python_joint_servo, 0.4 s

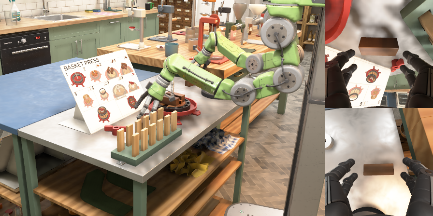R joints 34 -24 79 56 158 93 -128, 528 -469 79, 50 -21 -84, -39 -92 0, 102, tips 18 -59 147, 18 59 147, -18 59 147, -18 -59 147. L joints -8 -20 69 60 132 99 92, 595 206 60, 48 24 -84, -44 90 0, 102, tips 18 59 147, 18 -59 147, -18 -59 147, -18 59 147. Torso joints 675. Base. Camera 87 1549 630, 28 -89 -36, -95 -30 2
right.servo_j([0.595, -0.421, 1.375, 0.970, 2.761, 1.624, -2.238])
right.gripper.move(0.102)
right.move_thumb(0.018, -0.059, 0.147)
right.move_index(0.018, 0.059, 0.147)
right.move_middle(-0.018, 0.059, 0.147)
right.move_ring(-0.018, -0.059, 0.147)
left.servo_j([-0.132, -0.341, 1.210, 1.052, 2.302, 1.726, 1.599])
left.gripper.move(0.102)
left.move_thumb(0.018, 0.059, 0.147)
left.move_index(0.018, -0.059, 0.147)
left.move_middle(-0.018, -0.059, 0.147)
left.move_ring(-0.018, 0.059, 0.147)
torso.move(0.675)
base.move(0.000, 0.000, 0.000)

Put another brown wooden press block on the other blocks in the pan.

right.move_thumb(0.019, -0.059, 0.146)
right.move_middle(-0.018, 0.058, 0.147)
right.move_ring(-0.018, -0.059, 0.146)
left.servo_j([-0.137, -0.345, 1.133, 1.061, 2.335, 1.635, 1.666])
left.gripper.move(0.090)
left.move_thumb(0.018, 0.052, 0.147)
left.move_index(0.018, -0.054, 0.147)
left.move_middle(-0.018, -0.054, 0.147)
left.move_ring(-0.018, 0.054, 0.147)
